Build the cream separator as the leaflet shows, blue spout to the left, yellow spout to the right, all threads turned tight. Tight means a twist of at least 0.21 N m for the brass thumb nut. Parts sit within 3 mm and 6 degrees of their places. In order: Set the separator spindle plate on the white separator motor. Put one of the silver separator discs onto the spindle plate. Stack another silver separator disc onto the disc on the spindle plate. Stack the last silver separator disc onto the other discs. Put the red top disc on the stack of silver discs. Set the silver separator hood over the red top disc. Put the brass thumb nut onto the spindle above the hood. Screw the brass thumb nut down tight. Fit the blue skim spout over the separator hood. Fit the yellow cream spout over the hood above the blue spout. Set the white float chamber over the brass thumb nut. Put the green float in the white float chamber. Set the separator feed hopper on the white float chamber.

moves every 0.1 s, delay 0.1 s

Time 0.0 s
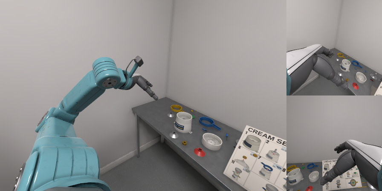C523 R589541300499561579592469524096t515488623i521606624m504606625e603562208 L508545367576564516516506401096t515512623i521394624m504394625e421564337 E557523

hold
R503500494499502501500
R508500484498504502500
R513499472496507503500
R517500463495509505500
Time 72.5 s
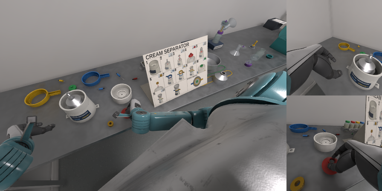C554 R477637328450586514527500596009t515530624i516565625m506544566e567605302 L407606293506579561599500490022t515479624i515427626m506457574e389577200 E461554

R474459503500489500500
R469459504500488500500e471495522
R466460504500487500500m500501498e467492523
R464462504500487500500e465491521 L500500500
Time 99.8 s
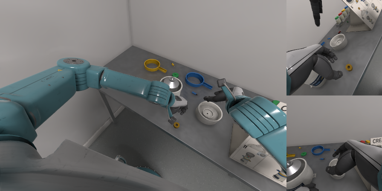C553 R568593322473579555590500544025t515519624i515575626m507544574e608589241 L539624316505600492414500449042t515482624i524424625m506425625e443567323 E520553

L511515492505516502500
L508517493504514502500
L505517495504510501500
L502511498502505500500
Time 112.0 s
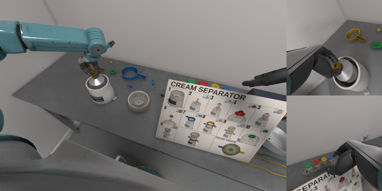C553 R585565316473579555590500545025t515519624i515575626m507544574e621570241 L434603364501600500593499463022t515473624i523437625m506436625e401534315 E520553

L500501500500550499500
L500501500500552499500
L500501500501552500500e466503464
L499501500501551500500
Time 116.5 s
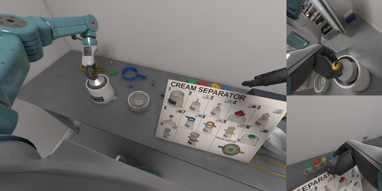C553 R585566316473579555590500545025t515519624i515575626m507544574e621571241 L435604363500600500485500599035t515478624i524428625m507428626e418539324 E520553

L499500500500449500500e465498484
L500500500500449500500
L500500500500449499500
L500499500500449499500
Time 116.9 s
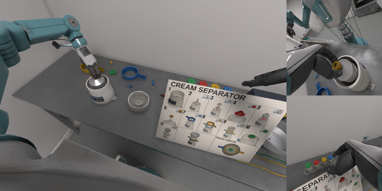C553 R585566316472579555589500545025t515519624i515575626m507544574e621571241 L435604363499600500421500562035t515478624i524428625m507428626e404539318 E520553

L500499500500449500500e459496466
L500500500500449500500
L500500499501450500500
L500500499501453500500
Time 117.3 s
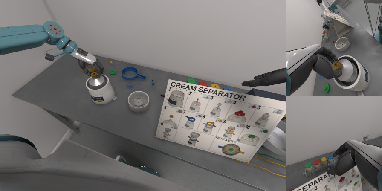C553 R585566316472579555590500545025t515519624i515575626m507544574e621571241 L434604364499600499401499490035t515478624i524428625m507428626e387538303 E520553

L500500499501457500500
L500500499500460499500
L501499500500462499500
L501500500500463500500
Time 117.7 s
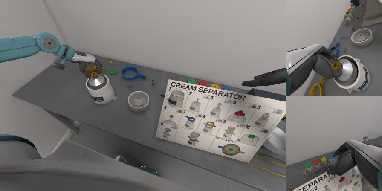C553 R585566316473579555590500545025t515519624i515575626m507544574e621571241 L434604363500600499425499433035t515478624i524428625m507428626e378539291 E520553

L501500500500462500500
L500500500500462500500
L500500501500461500500
L500500502500456500500
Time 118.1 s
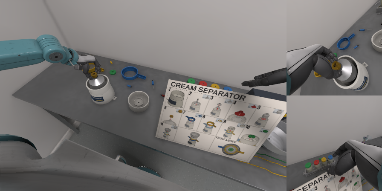C553 R585566316473579555590500545025t515519624i515575626m507544574e621571241 L435604363500600499472499404035t515478624i524428625m507428626e377539289 E520553

L500500501501451500500e518495527
L500500501501448500500
L500499501500451500500
L500500500500470501500
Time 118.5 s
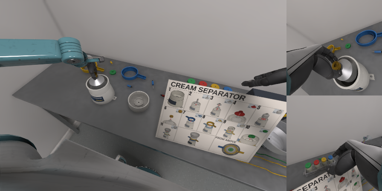C553 R585566316473579555590500545025t515519624i515575626m507544574e621571241 L435604363501600500542499409035t515478624i524428625m507428626e384538299 E520553

L500500500500489501500
hold
Lt500497500i500503500m500503500
Lt500495500i500505500m500506500
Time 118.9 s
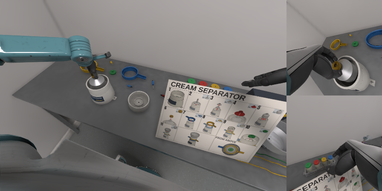C553 R585566316473579555590500545025t515519624i515575626m507544574e621571241 L435604363500600500558500418035t515478624i524428625m507428626e389538305 E520553

Lt500495500i500505500
Lt500495500i500505500m500506500
Lt500496500i500505500m500501500
Lt500501500i500505500
Lt500496499i500501500m500503499
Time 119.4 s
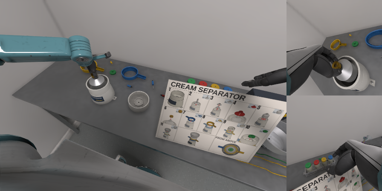C553 R585566316473579555590500545025t515519624i515575626m507544574e621571241 L435604363500600500557500418025t515474625i524435626m507433626e389538305 E520553

Lt501491498i499503499m499506498
L500501500500501500500t501489498
L500501500500508500500
L500501499500517500500i500505499m500506498
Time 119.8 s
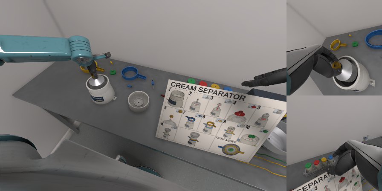C553 R585566316473579555590500545025t515519624i515575626m507544574e621571241 L435604364500600500556500417023t515473624i523435626m506434626e389538305 E520553

L499501500500531500500
L499501500499543499500t499489497i500506498m500507498
L499501500500547499500t499488497m500507498
L500501499500546500500t499486496i499506498m500508497
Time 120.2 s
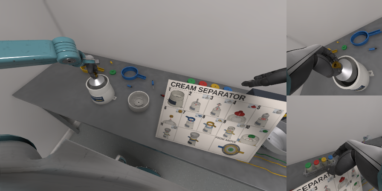C553 R585566316473579555590500545025t515519624i515575626m507544574e621571241 L435604363500600499509499400022t516473625i524436625m506435626e382539296 E520553

L500501500500543500500
L499501500500539499500
L499501500500537499500m500507498
L499501501500537500500
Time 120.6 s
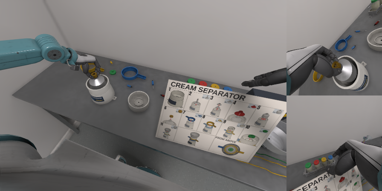C553 R585566316473579555590500545025t515519624i515575626m507544574e621571241 L435604363500600499450499414022t516472624i524436625m506435625e377540289 E520553

L499501501501537500500
L499501501501538500500e509496516
L500501501500541500500
L500501501500545500500
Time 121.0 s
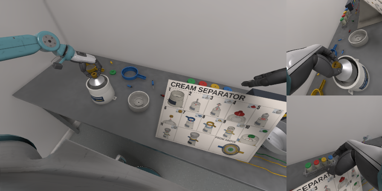C553 R585566316473579555590500545025t515519624i515575626m507544574e621571241 L435605363500600500412500453022t516472624i524436625m506434626e379540293 E520553

L501501501500549500500
L501501500500551500500e533501538
L501501500500552500500
L501500500500552500500
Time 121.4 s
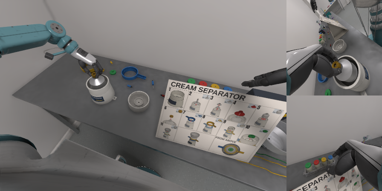C553 R585566316473579555590500544025t515519624i515575626m507544574e621570241 L435604363501600500403500522022t516472624i524436625m506434626e389539306 E520553

L501501500499552501500e547501533
L501501500499552501500
L501500500500552501500
L501500499500552501500
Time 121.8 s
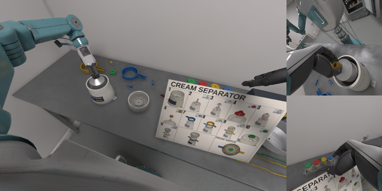C553 R585566316473579555590500545025t515519624i515575626m507544574e621571241 L435604364502600500445501583022t516472624i524436625m506434626e407540319 E520553

L501500499500552502500e529496512
L501500500500550502500t498487496
L500500500500533501500
L500500500499513501500
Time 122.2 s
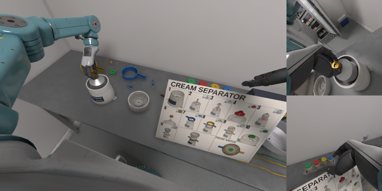C553 R585566316473579555590500545025t515519624i515575626m507544574e621571241 L435604363501600500513500599022t516472624i524436625m506434626e418539325 E520553

hold
L500500500500501501500t498491498i499504499m500506498
hold
hold
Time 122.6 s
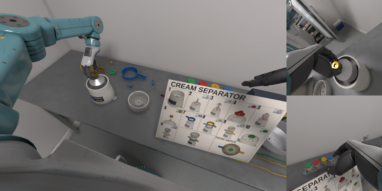C553 R585566316473579555590500545025t515519624i515575626m507544574e621571241 L435604363501600499519501598022t515473624i524436625m506434626e420539325 E520553

Lt499492498i499503499m500505498
Lt500497500i500501500m500502500
Lt501500500i500499500m500499500
Lt500501500i500499500m500499500
Lt500502500i500498500m500498500
Lt500502500i500498500m500498500
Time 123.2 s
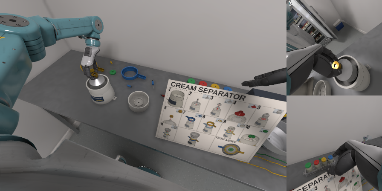C553 R585566316473579555590500545025t515519624i515575626m507544574e621571241 L435604363500600499519500598026t516474625i524434625m506433626e420539325 E520553

Lt500505500i500495500m500494500
Lt500503500i500495500m500496500
Lm500497499
Lm500500499
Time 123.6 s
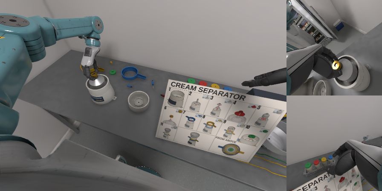C553 R585566316473579555590500545025t515519624i515575626m507544574e621571241 L435604363500600499519500598034t515478625i524429625m506428626e420539325 E520553

L500500500500499500500
L500500500500494500500
L500500500500486500500
L500501500500471500500
L500501500500457500500e484502494
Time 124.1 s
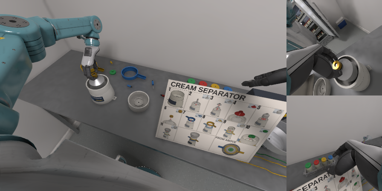C553 R585566316473579555590500545025t515519624i515575626m507544574e621571241 L435604363500600500509500600035t515478625i524428625m506428625e419540325 E520553

L499500500500451500500
L499499500500449500500
L500499500500449500500
L500500499500449500500e457494474
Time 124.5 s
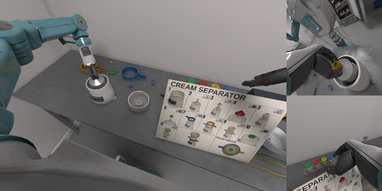C553 R585565316473579555590500545025t515519624i515575626m507544574e621570241 L435604363500600500443500582035t515478625i524428625m506428625e409540320 E520553

L500500499500449500500
L500500500500449499500
L500500500500449499500
L500499500500449500500
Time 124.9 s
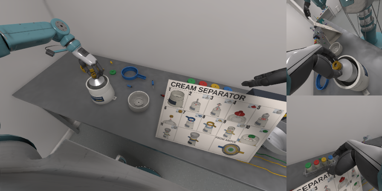C553 R585566316473579555590500545025t515519624i515575626m507544574e621571241 L435605363500600499402500521035t515478625i524428625m506428625e391539308 E520553

L500500499501452500500
L501500499501457500500
L501500499500460500500
L501499500500461499500
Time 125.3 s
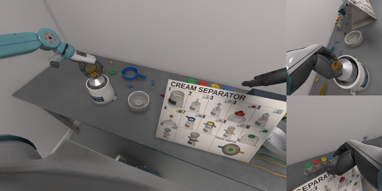C553 R585566316473579555590500545025t515519624i515575626m507544574e621571241 L434605363499600500412499452035t515478625i524428625m506428625e380539294 E520553

L500500500500463499500
L500500500500463500500
L500500500500462500500
L500500501500461500500
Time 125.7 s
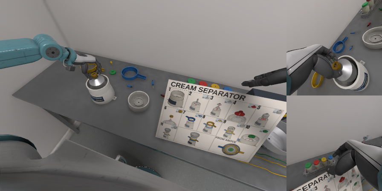C553 R585566316473579555590500545025t515519624i515575626m507544574e621571241 L435605363500600499451499413035t515478625i524428625m506428625e377540289 E520553

L500500501500456500500e509494518
L500500501500451500500
L500498502501449501500
L500500501500451501500
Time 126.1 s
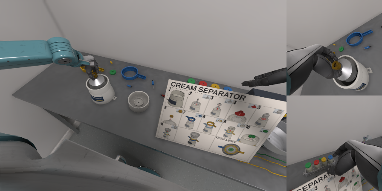C553 R585565316473579555590500545025t515519624i515575626m507544574e621571241 L435604363501600499513499401035t515478625i524428625m506428625e381538295 E520553

L500500500500467500500
L500500500500487500500
hold
Lt500497500i500503500m500502500
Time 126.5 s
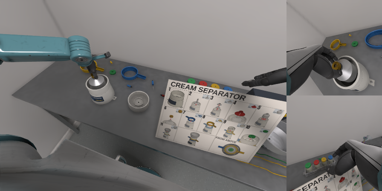C553 R585565316473579555590500545025t515519624i515575626m507544574e621570241 L435604363501600500557500418035t515478625i524428625m506428625e388537305 E520553

L500501500t500494500i500505500m500505500
Li500505500
Lt500495500i500505500m500505500
Lt499500500i500505500m500505500
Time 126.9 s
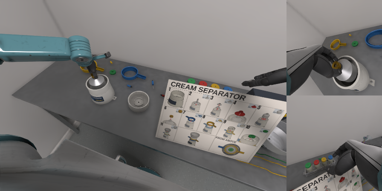C553 R585565316473579555590500545025t515519624i515575626m507544574e621571241 L435604363500600500557500418027t516474625i524432625m506432625e389537305 E520553

Li500506500m500501500
Lt500498499i499501499m500501499
Lt500491498i499501499m500503499
Lt501487497i499503499m500505498
hold
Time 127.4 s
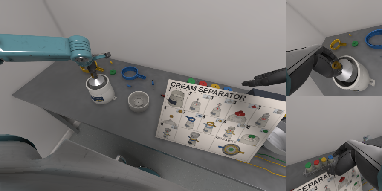C553 R585565316473579555590500545025t515519624i515575626m507544574e621571241 L435604363500600500557499418023t515473624i524435625m507434625e389537305 E520553

Lt501490498i499505499
L500500500500507500500
L500501500500516500500
L500501500500530500500
L500501500500543500500
